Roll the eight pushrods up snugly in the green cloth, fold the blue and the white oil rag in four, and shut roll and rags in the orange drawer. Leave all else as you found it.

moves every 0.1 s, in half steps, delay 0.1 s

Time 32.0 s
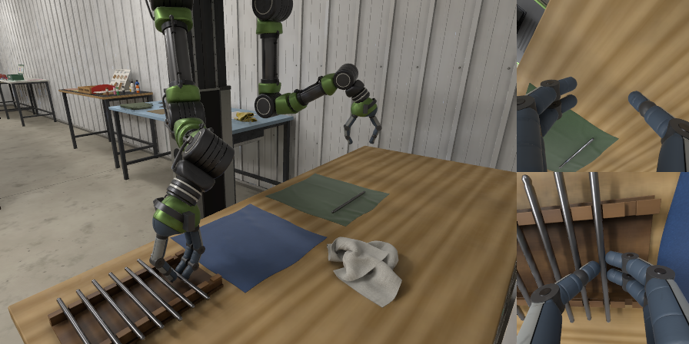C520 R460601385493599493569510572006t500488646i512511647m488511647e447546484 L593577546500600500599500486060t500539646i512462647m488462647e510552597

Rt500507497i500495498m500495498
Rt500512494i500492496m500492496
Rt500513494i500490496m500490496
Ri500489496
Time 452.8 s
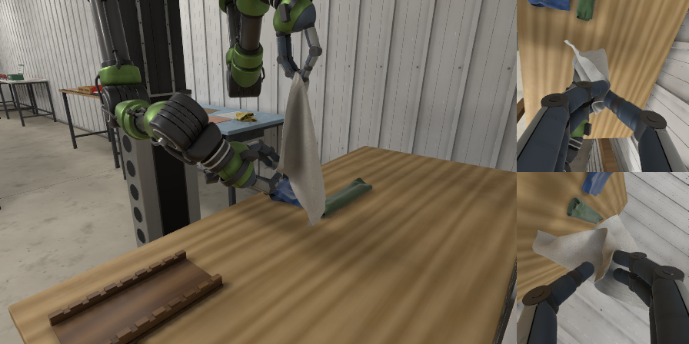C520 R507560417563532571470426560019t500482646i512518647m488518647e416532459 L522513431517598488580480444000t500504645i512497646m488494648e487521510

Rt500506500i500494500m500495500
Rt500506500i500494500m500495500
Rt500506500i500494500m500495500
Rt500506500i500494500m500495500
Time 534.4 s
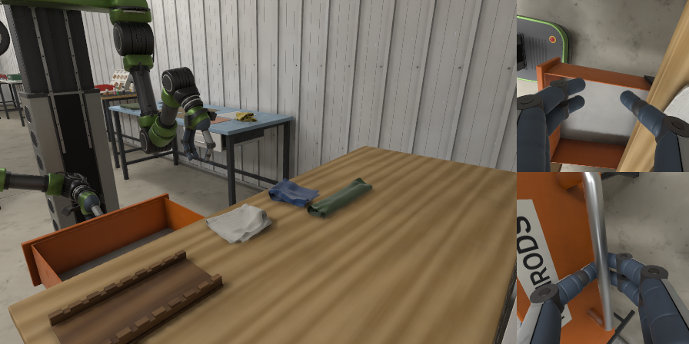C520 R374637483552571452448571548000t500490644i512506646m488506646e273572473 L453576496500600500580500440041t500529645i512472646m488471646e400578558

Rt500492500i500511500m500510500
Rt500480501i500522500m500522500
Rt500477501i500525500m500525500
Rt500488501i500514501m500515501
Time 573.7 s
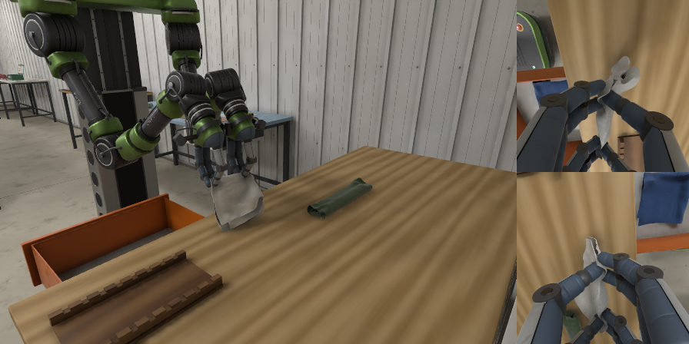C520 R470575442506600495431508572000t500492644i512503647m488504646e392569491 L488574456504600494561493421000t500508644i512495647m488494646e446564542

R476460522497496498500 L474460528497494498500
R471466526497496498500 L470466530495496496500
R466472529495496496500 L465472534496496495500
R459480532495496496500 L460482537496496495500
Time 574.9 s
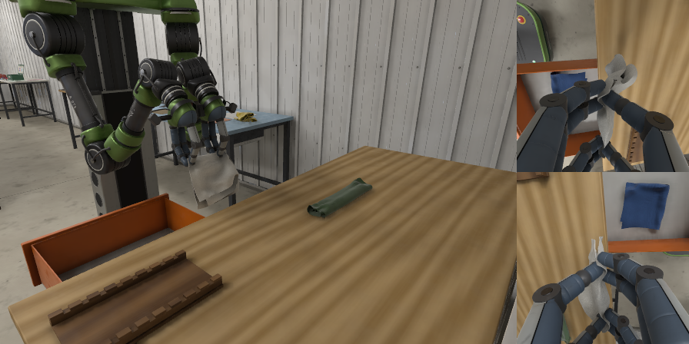C520 R454566455513599489427517566000t500492644i512503647m488504646e380576498 L470566471510599487565483426000t500508644i512495647m488494646e436572553

hold
hold
hold
hold
hold
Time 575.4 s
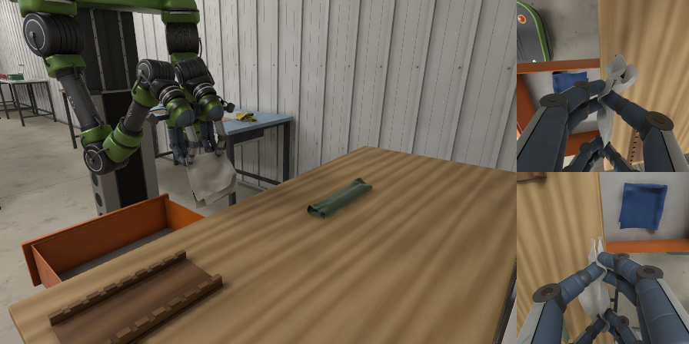C520 R453566456513598488427518566000t500492644i512503647m488504646e379577499 L469566472511599487565483426000t500508644i512495647m488494646e436573554

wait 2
B500495500
B500484500
B500470500
B500458500
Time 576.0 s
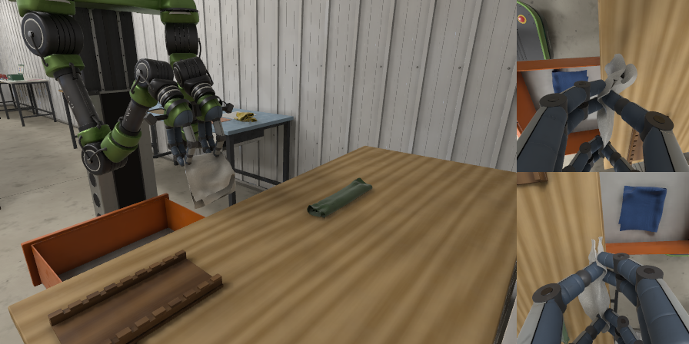C520 R451566454513598488427518566000t500492644i512503647m488504646e377577497 L467566471510599486565483426000t500508644i512495647m488494646e434573552

B500448500
B500442500
B500440500
B500441500
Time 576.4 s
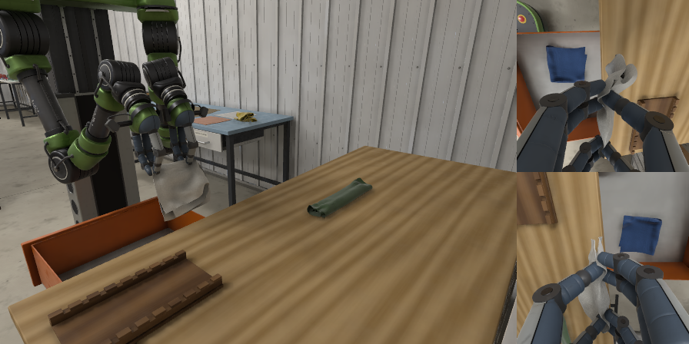C520 R434566436513598488427518566000t500492644i512503647m488504646e362577482 L450566452511599487565483426000t500508644i512495647m488494646e419573536

B500445501
B500451501
B500461500
L502500507 B500473499
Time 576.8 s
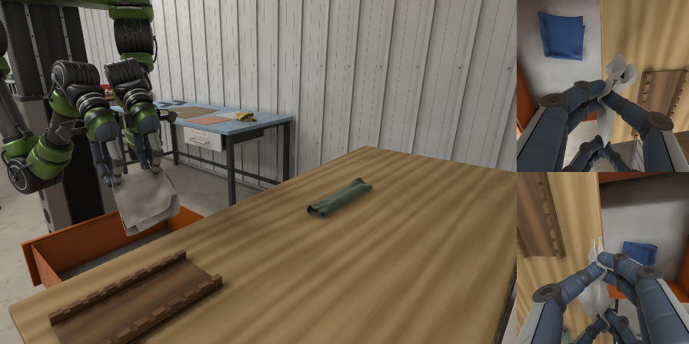C520 R418566419513598488427518566000t500492644i512503647m488504646e346577465 L434566436511599487565483426000t500508644i512495647m488494646e403573519

B500486500
hold
hold
hold
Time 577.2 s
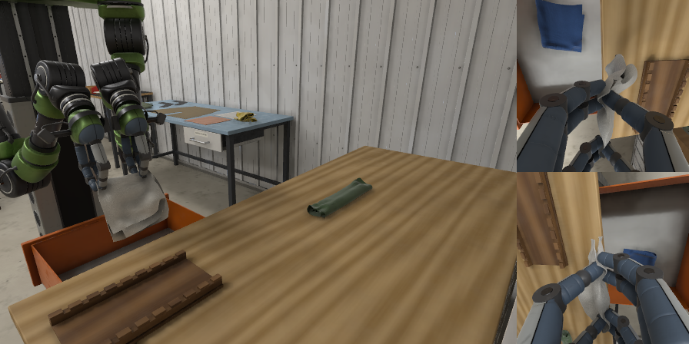C520 R415566416513598488427518566000t500492644i512503647m488504646e341577459 L431566432511599487565483426000t500508644i512495647m488494646e398573514

hold
L494500498501500498500
L496500499
hold
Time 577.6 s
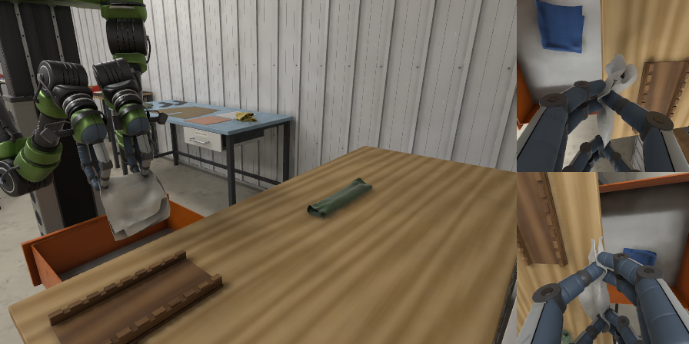C520 R415566416513598488427518566000t500492644i512503647m488504646e341577459 L431566432511599487565483426000t500508644i512495647m488494646e398573514

hold
R500498503 L500498503
hold
hold
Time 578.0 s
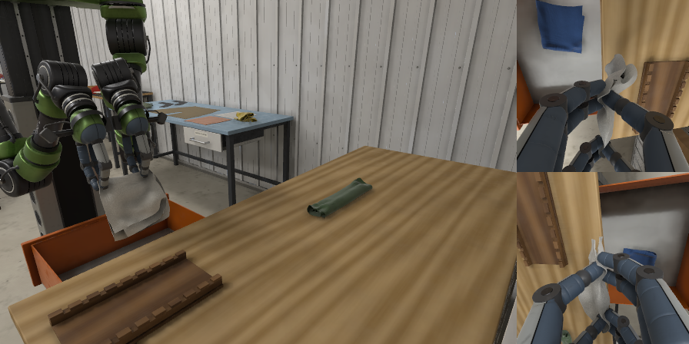C520 R415566416513598488427518566000t500492644i512503647m488504646e341577459 L431566432511599487565483426000t500508644i512495647m488494646e398573514

hold
hold
R493500502 L494500505
R486502505 L488502506
R476502509 L477504510
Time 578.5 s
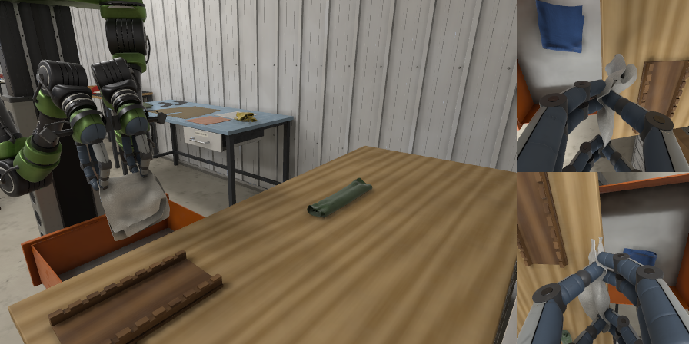C520 R415566416513598488427518566000t500492644i512503647m488504646e341577459 L431566432511599487565483426000t500508644i512495647m488494646e397573513

R464504511 L466504512
R452506514 L454506515
R441510516 L442508517
R434510518 L437512520
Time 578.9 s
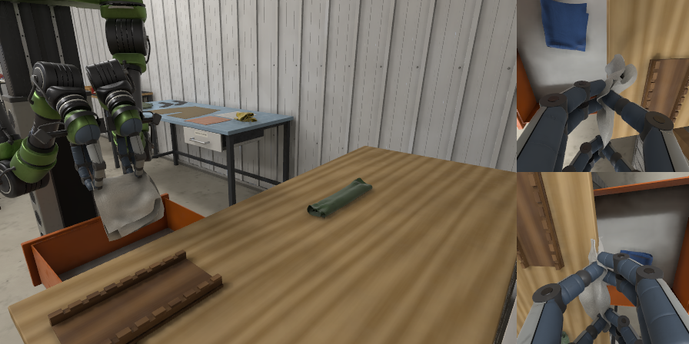C520 R410567417513598488427518566000t500492644i512503647m488504646e337578461 L426567434511599487565483426000t500508644i512495647m488494646e395574515

R433514520 L434514521
R434520518 L436520519
R440528517 L441528518498500499500
R448538513498500499500 L449538514
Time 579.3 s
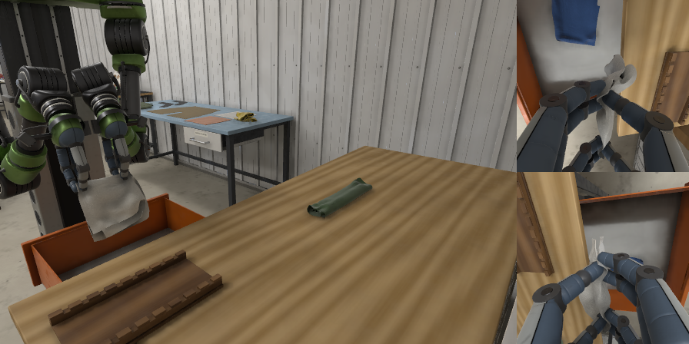C520 R400569420513598488427518566000t500492644i512503647m488504646e327581465 L416569436511598487565483426000t500508644i512495647m488494646e391576519

R456546509497500498500 L457546510497500498500
R464554505495500496500 L465554506495500496500
R473558502495500496500 L475560504495500496500
R480562500495500494500 L482562501494500495500
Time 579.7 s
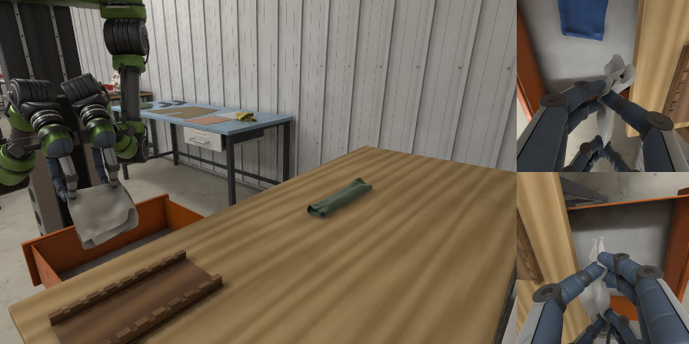C520 R392576421514598487427519566000t500492644i512503647m488504646e315582471 L409576438512598485565481426000t500508644i512495647m488494646e388578526

R488564499493500492500 L490564500492500494500
R495564496492500491500 L497564498490500493500
R502562494490500490500 L502562497489500492500
R507560490490500490500 L508560493489500492500
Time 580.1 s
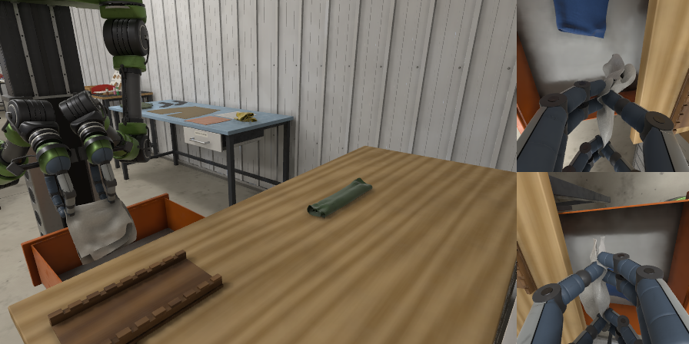C520 R390586421518597484428524565000t500492644i512503647m488504646e304582477 L407586437515597482564476427000t500508644i512495647m488494646e387580534

R511556488488500489500 L513556490488500489500
R516550485490500487500 L518550486488500489500
R519544482490498487500 L520544483488500489500
R524540478490500487500 L524540481487500490500
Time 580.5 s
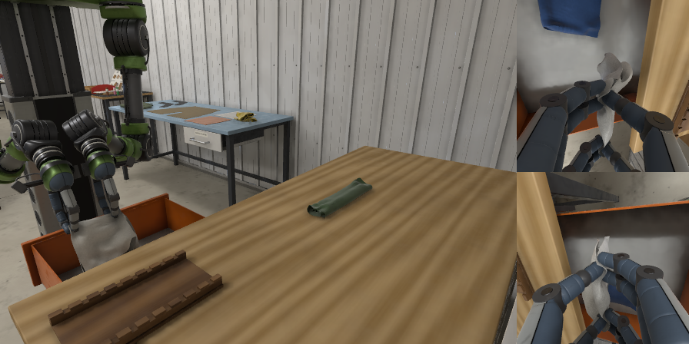C520 R392595419523595479430532564000t500492644i512503647m488504646e297581480 L408595435521595476562468428000t500508644i512495647m488495646e387581541

R525538476488500486500 L527538478486500489500
R528534476487500488500 L528534476486500489500
R528532476487500488500 L528534476487500488500
R525530476488500489500 L526530479488500489500
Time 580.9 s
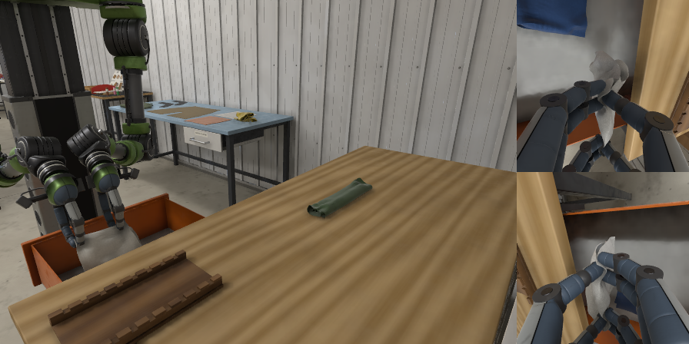C520 R396601415530592473432540562000t500492644i512503647m488504646e295580482 L413601431526592470560460431000t500508644i512495647m488495646e387582543

R523528480491500488500 L524530481490500490500
R519524482492500491500t500528483 L519524484490500493500
R515520486493500492500 L517520488492500494500
R512514491 L512514491
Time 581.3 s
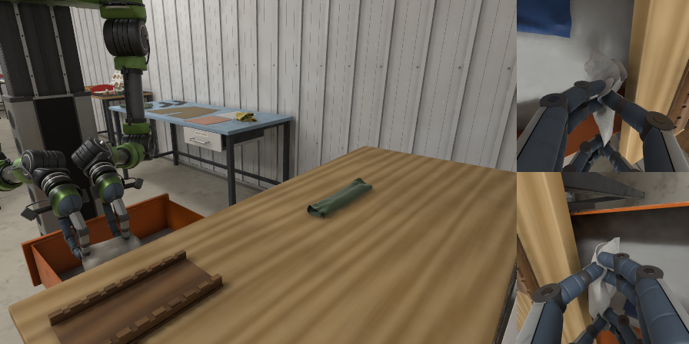C520 R400606411535588468435547559000t500492644i512503647m488504646e296580482 L417606428531588465558453433000t500507644i512495647m488495646e388582544

R508510493 L508510496
hold
R501502498498500499500 L503502500498498499500
hold
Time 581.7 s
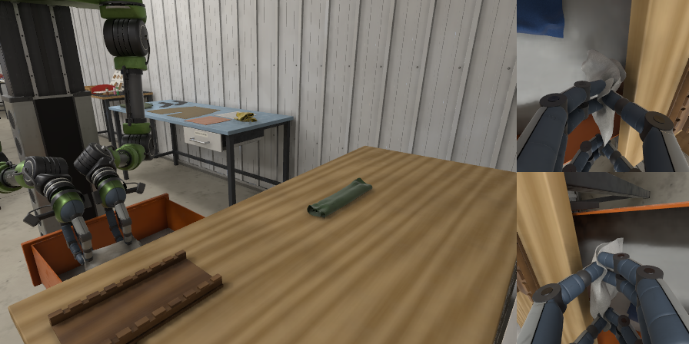C520 R402608410537587467436549558000t500492644i512503647m488504646e296581481 L418608426532587463557451434000t500507644i512495647m488495646e388582544

hold
hold
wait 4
R499502502 L500502503
R499506502 L499506504
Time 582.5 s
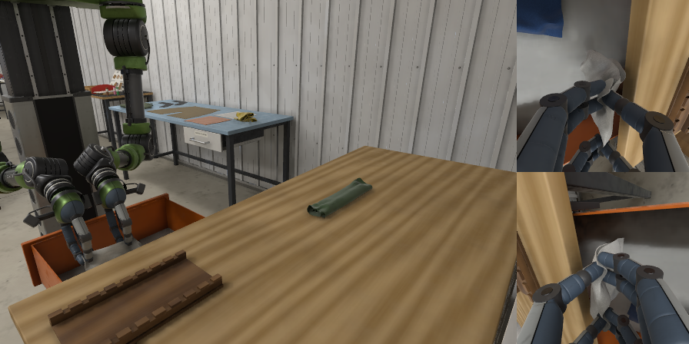C520 R402608410537587466436550558000t500492644i512503647m488504646e296580481 L418608426533587462557450435000t500507644i512495647m488495646e388582544

R498514503 L498514506499502502500
R496520505497500500500 L497522508
R494526508 L496526509498502503500
R490528513496502502500 L492528511
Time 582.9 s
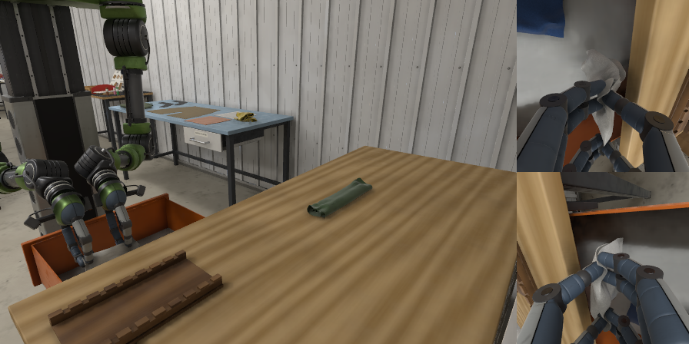C520 R402610410537587466436550558000t500492644i512503647m488504646e296580482 L418610426532587462557450435000t500507644i512495647m488495646e388582545

R486528515498502503500 L488528516496502502500
R484526518498502503500 L484528518496502502500
R481526518498502503500 L482526521498504503500
R480524520498504503500 L482524521498502503500
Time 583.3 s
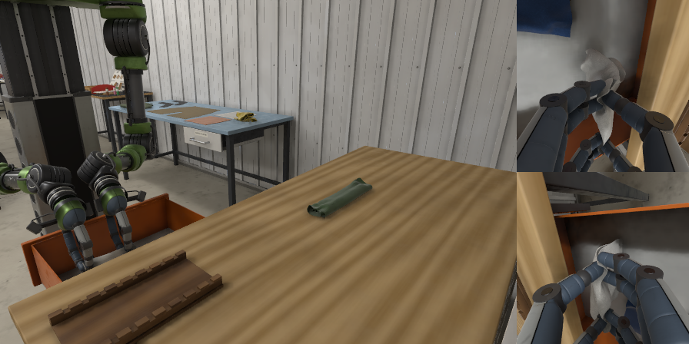C520 R400614412535587464436550558000t500492644i512503647m488504646e293580482 L416614428530587460557450435000t500507644i512495647m488495646e387582548

R480524520498504503500 L482524521498502503500
R480526520498502503500 L482526521498502506500
R480526520496502505500 L480526523
R482524521 L480526523499502504500
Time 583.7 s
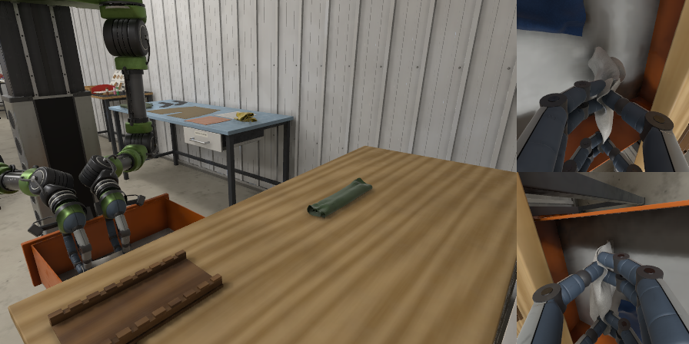C520 R397619414533587463436550558000t500492644i512503647m488504646e289579483 L413618431528587459557450435000t500507644i512495647m488495646e387582552

R479524522498502506500 L480526523499502504500
R480526520501502506500 L482526521501502506500
R480526520502502507500 L482526521502502507500
R481526518502502507500 L482526521504502508500
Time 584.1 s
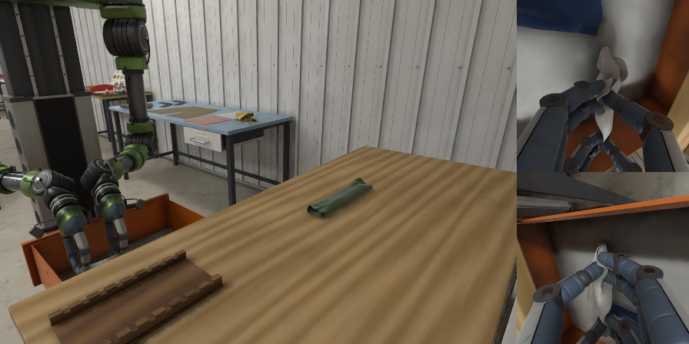C520 R394623418530587461435549558000t500492644i512503647m488504646e286578483 L410623434525587458558452434000t500507644i512495647m488495646e387582555

R480526520503502510500 L482526521504502508500
R480526520503502510500 L482526521504502508500
R481526518504502511500 L483526520506502509500
R481526518506502509500 L483526520506502509500
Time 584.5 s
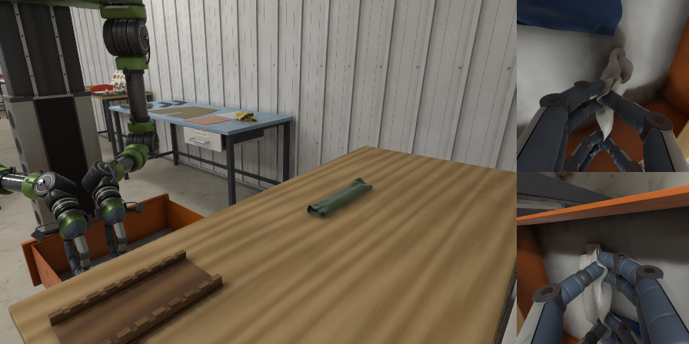C520 R391626420527589462434545560000t500492644i512503647m488504646e285578483 L408626437522589460559455433000t500507644i512495647m488495646e388582558

R484526518506502509500 L484524518506500509500
R484524518504500508500 L484524518507500508500
R485522516504500508500 L485522516505500506500
R486520515505500506500 L486520515505500506500
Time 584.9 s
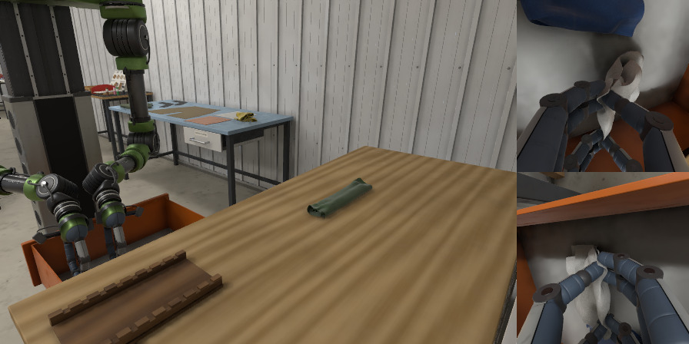C520 R388631423521591465432540562000t500492644i512503647m488504646e284577482 L404631440517591463561460431000t500507644i512495647m488495646e388582559

R488520513505500506500 L489520514505500506500
R489518512 L489518514
R490518510504500505500 L490518513505500504500
R490516510505500504500 L492516511505500504500
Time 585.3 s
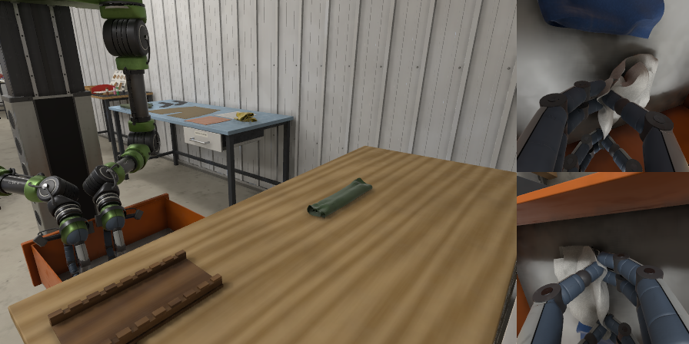C520 R386634425518593467431536562000t500492644i512503647m488504646e283577482 L403634442514593465562464430000t500507644i512495647m488495646e388582560

R491512508 L493512510
R492508507503500502500 L494508508503500502500
R496506505
L498502503
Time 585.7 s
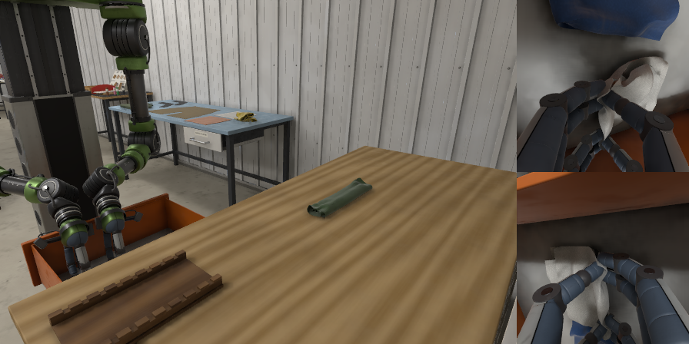C520 R385637427517594469430534563000t500492644i512503646m488504646e283577482 L401637443512594467562467429000t500507644i512495647m488495646e388582560

hold
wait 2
R499498502t500524485i500480488m500480489 Lt500477486i500520488m500519489
R496498502t500508495i500497496m500496496 L498498503t500493495i500504495m500504496
R495498504500500503500t500488501i500516500m500515500 L495498506500500503500t500512501i500485500m500486500
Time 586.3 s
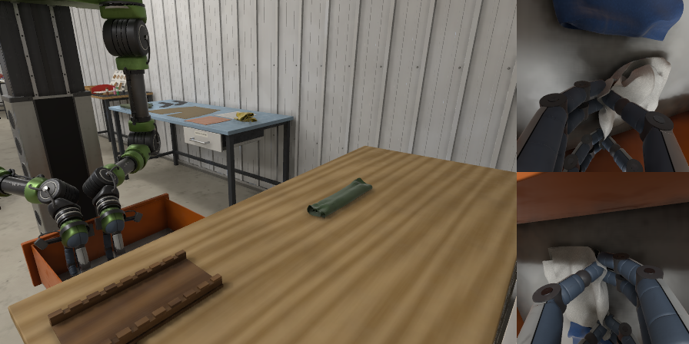C520 R385637427516594469430533563000t500492644i512503646m488504646e283577482 L401637443512594468562468429000t500507644i512495646m488495646e388582560

R494498505502500504500t500481501i500518500m500522500 L494498508502500504500t500520502i500479500m500480500
R494498508t500477502i500524500m500523500 L494498508t500523503i500477501m500478501
R493496510503500502500t500487501i500515500m500513500 L492496507503500502500t500513502i500487501m500487501
R492498511503500502500t500496500i500508500m500505500 L491496508503500502500t500504500i500495500m500495500
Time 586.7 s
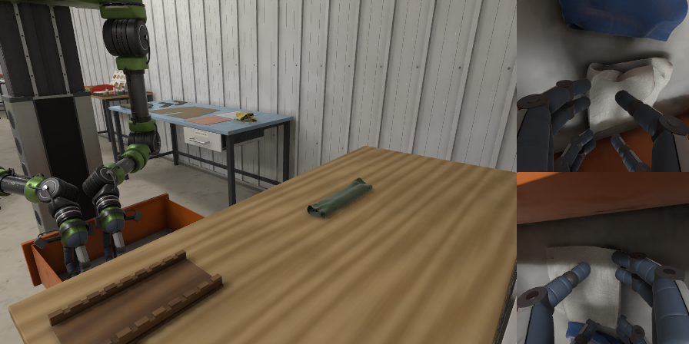C520 R384637428515594470429531563032t500474645i512522646m488524646e282577482 L400637444511594469563469429034t500526645i512475646m488476646e388582560

R491498508503500502500 L491496508503500502500
R491498508503500502500i500500501m500499501 L493498510503500502500t500499500i500501500m500501500
R492496507502500504500 L493498510503500502500
hold
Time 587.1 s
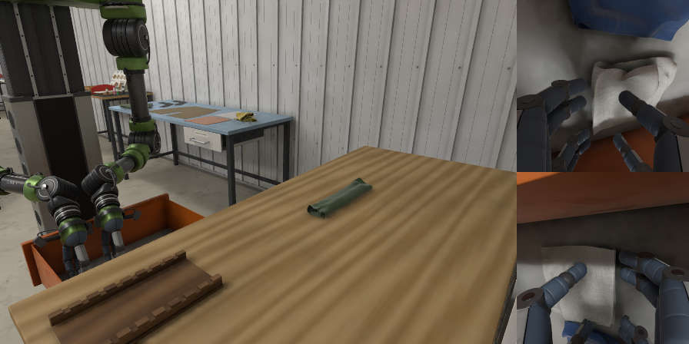C520 R383637429514595472429529564037t500473645i512527646m488527646e281577482 L399636445510595470563471428037t500527645i512473646m488473646e388582561

hold
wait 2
R499494502t500498501i500502500m500502500 L500494500t500502500i500498500m500498500
R499486502 L500486500
R500472500503500500500 L500472500502500501500
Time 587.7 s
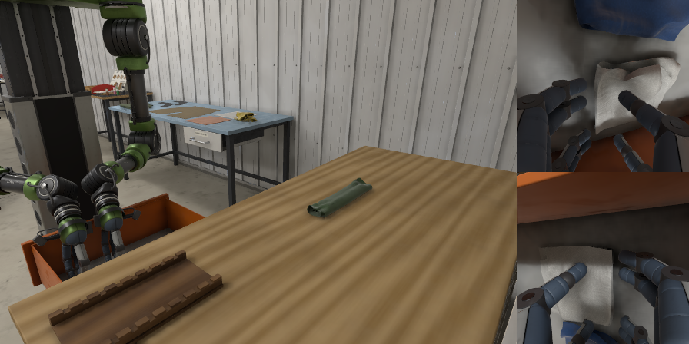C520 R382636429512595472428528564037t500472645i512527647m488526647e281577482 L398636446509595471564472428036t500527646i512474646m488474646e388582561

R503460500 L502460501
R506446499504500501500 L506446502504500501500
R508436499506500502500 L513436502506498499500
R516426495509500502500 L524426505509496502500
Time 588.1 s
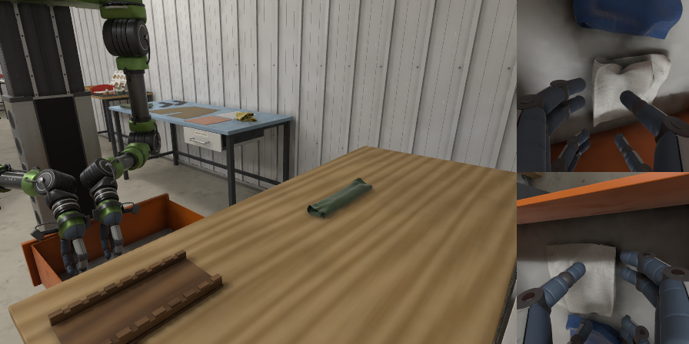C520 R382631429512596474429527565040t500471646i512528647m488528647e281577482 L399631446508596472564473428040t500529646i512472646m488472646e388582561

R523418492510500503500 L538418509512494501500
R533412490513500502500 L552412511513492502500
R541408488513500502500 L561408516514492501500
R545410486513500502500 L571410518513492502500
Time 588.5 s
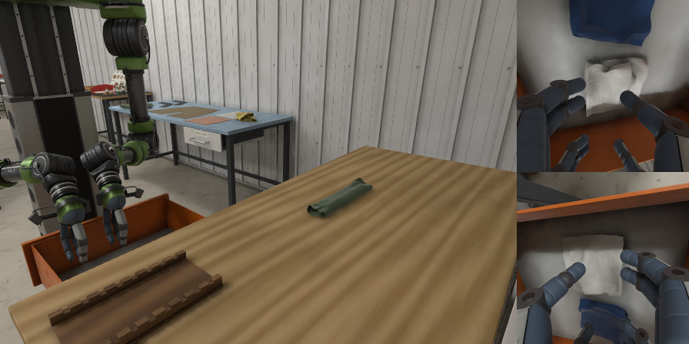C520 R386619428511597479428523566040t500471646i512528647m488528647e287578482 L404618447508597478566478428040t500529646i512472646m488472646e387582557

R548412486512500504500 L577412520513492502500
R552420487512500504500 L584422521513492502500
R558426486511500506500 L589428521512492504500
R561434486511500506500 L595436523512492504500
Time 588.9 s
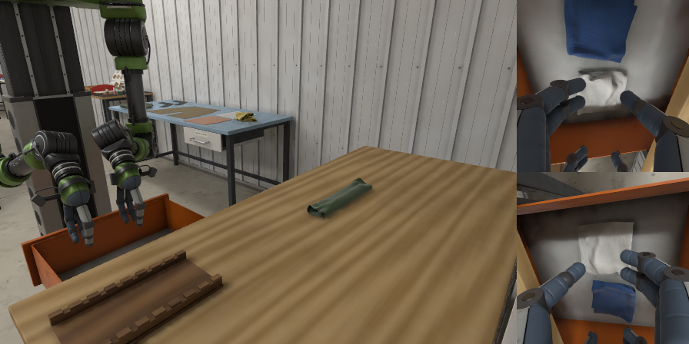C520 R393605426509599486428517567040t500471646i512528647m488528647e301581477 L416605450508599485569484430040t500529646i512472646m488472646e388582551

R562438484511500506500 L599440524510492503500
R563442482509500504500 L602442524510494503500
R566444482509498504500 L603444522509494504500
R568448479508498506500 L606448519509494504500
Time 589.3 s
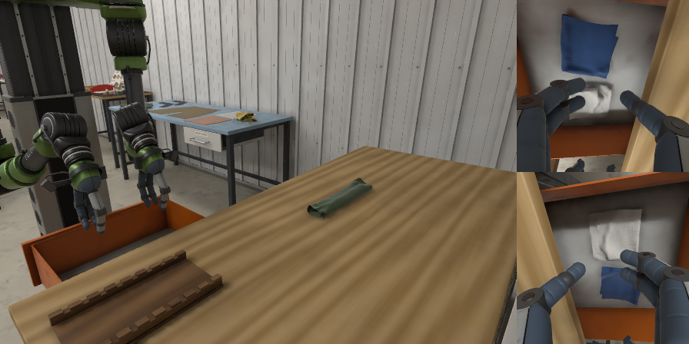C520 R404595423506599492428510568040t500471646i512528647m488528647e317582470 L432595454506599491573490432040t500529646i512472646m488472646e391582542

R572452474508500506500 L609454514509494504500
R580460467506500505500 L615464506506494505500
R584470461506500505500 L621472498506494505500
R585478456505500504500 L619478491505494504500
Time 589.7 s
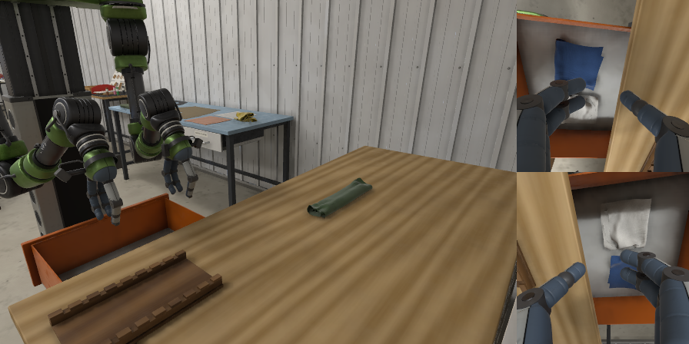C520 R415587419503600496427505568040t500471646i512528647m488528647e334579463 L449587456503600496575496434040t500529646i512472646m488472646e399579533

R578482459505500504500 L610482490505494504500
R561486466503500502500 L586486492503496502500
R544490475 L559490494
L532494497
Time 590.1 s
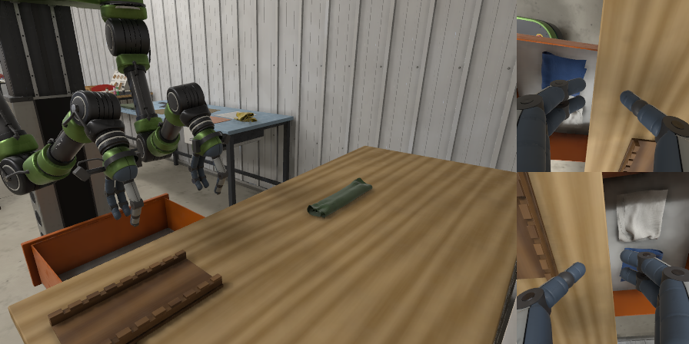C520 R427585413501600499427501568040t500471646i512528647m488528647e348573456 L466585455500600499577499436040t500529646i512472646m488472646e409575524

R509496494500500500500 L513496500500500500500
hold
hold
hold
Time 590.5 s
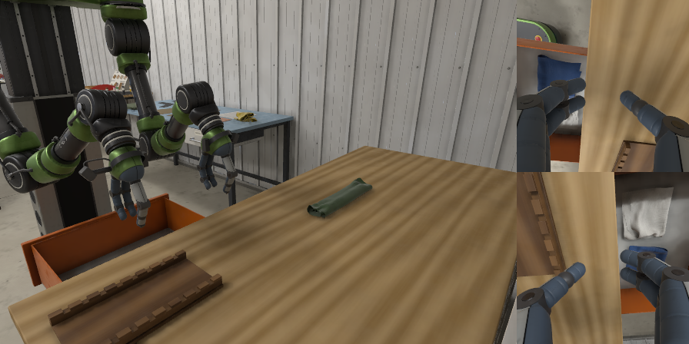C520 R431584411500600500427500568040t500471646i512528647m488528647e351572454 L472584454500600500577500436040t500529646i512472646m488472646e412574522

hold
hold
L497498500
R497500500 L496498499
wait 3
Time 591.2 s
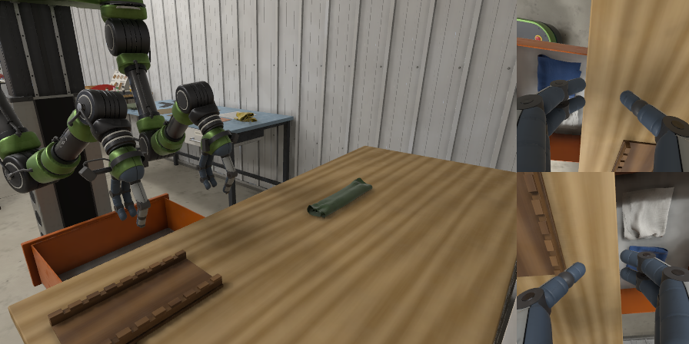C520 R431584411500600500427500568040t500471646i512528647m488528647e351572454 L472584454499600500577500436040t500529646i512472646m488472646e412574522

hold
B501504500
B502512500
B503522500
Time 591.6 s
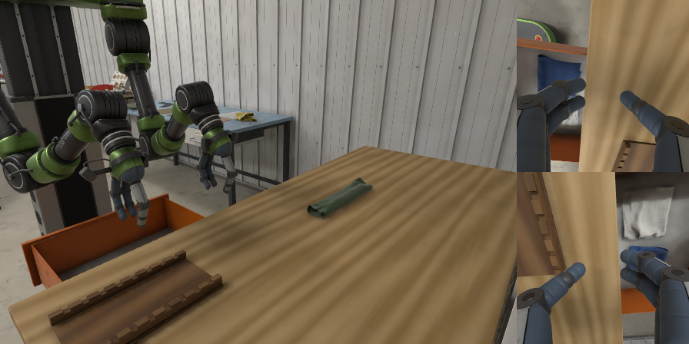C520 R432584411500600500427500568040t500471646i512528647m488528647e351572455 L472584454500600500577500436040t500529646i512472646m488472646e412574523

B504531500
B506539500
B507547500
B508553501
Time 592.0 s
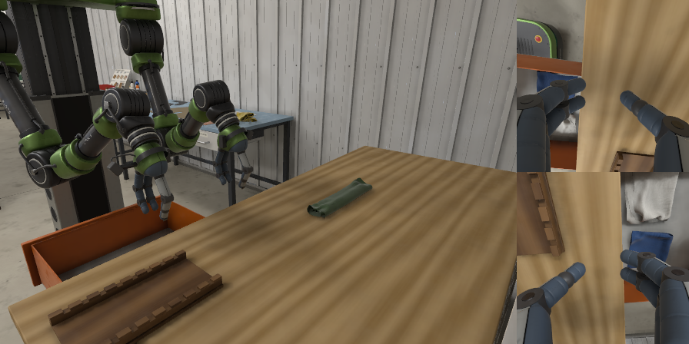C520 R443584420500600500427500568040t500471646i512528647m488528647e361572462 L484584463500600500577500436040t500529646i512472646m488472646e422574530

B508558501
B509562500
B510565500
L500500503 B510567501
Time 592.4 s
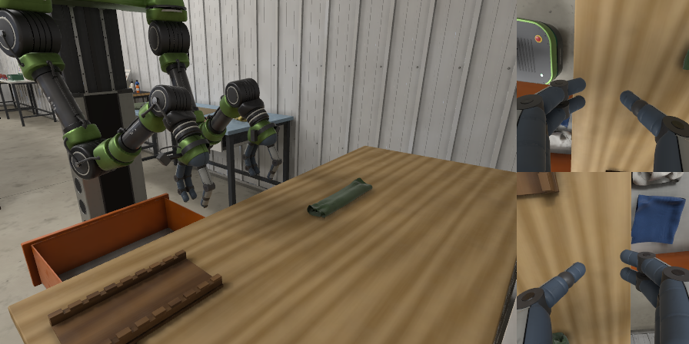C520 R464584436500600500427500568040t500471646i512528647m488528647e381572478 L504584480500600500577500437040t500529646i512472646m488472646e442574546

B510569501
B510569500
B510567500
B509564501
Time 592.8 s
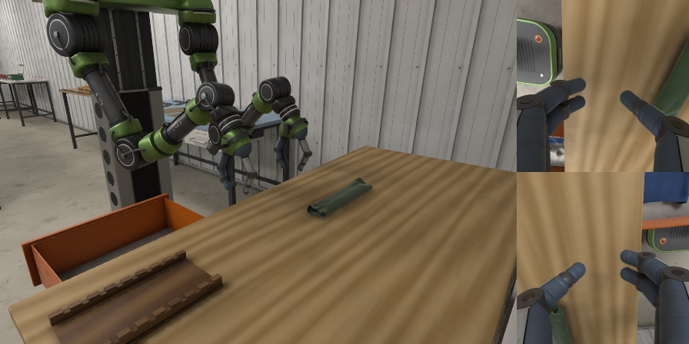C520 R488584455500600500427500568040t500471646i512528647m488528647e404572496 L528584499499600500577500437040t500529646i512472646m488472646e465574565

R496498499 B508560501
B508555500
B507549500
B506542500
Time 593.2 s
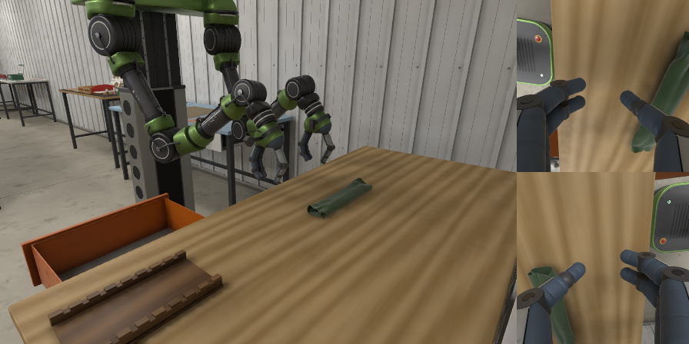C520 R508584472500600500427500568040t500471646i512528647m488528647e425572513 L548584515499600499577500437040t500529646i512472646m488472646e486574581

B505534500
B504526500
B503517500
B501508500
